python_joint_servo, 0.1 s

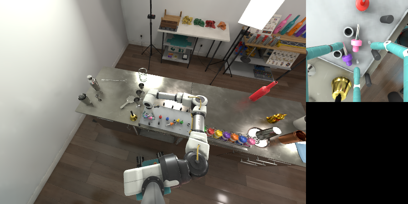R joints 78 32 -96 93 -100 78 88, 489 -64 85, -1 -1 -100, -89 45 1, 66, tips 0 -40 199, 34 20 200, -34 19 200. Torso joints 540. Base. Camera 42 -17 1148, 49 -8 -87, -17 -98 0
arm.servo_j([1.369, 0.567, -1.684, 1.616, -1.753, 1.370, 1.541])
arm.gripper.move(0.066)
arm.move_thumb(0.000, -0.040, 0.199)
arm.move_index(0.034, 0.020, 0.200)
arm.move_middle(-0.034, 0.019, 0.200)
torso.move(0.540)
base.move(0.000, 0.000, 0.000)

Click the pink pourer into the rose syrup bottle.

arm.servo_j([1.360, 0.565, -1.685, 1.613, -1.766, 1.356, 1.546])
arm.gripper.move(0.067)
arm.move_middle(-0.034, 0.020, 0.200)
